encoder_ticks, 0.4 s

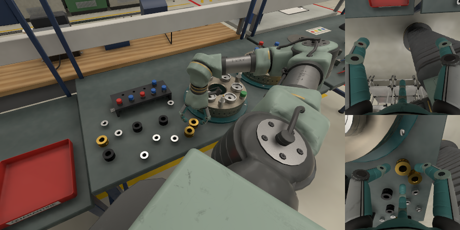R joints 101 98 -117 125 -129 92 64, 271 -484 51, 0 0 -100, -44 90 0, 59, tips 0 -38 147, 33 19 147, -32 19 147. L joints 117 34 -78 117 -103 128 -47, 356 126 364, 0 0 -100, 0 -100 0, 142, tips 0 82 147, 71 -41 147, -71 -41 147. Torso joints 418. Base. Head -53 49. Camera 71 -65 583, 40 -53 -75, -80 -60 0
3194,3169,711,3466,586,3094,2778,59,0,-38,147,33,19,147,-32,19,147,3381,2433,1157,3376,878,3505,1515,142,0,82,147,71,-41,147,-71,-41,147,418,0,0,2048,1445,2601

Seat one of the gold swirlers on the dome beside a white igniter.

3187,3165,701,3464,583,3078,2794,60,0,-38,147,33,19,147,-32,20,147,3381,2433,1157,3376,878,3506,1516,142,0,82,147,71,-41,147,-71,-41,147,418,0,0,2048,1445,2602
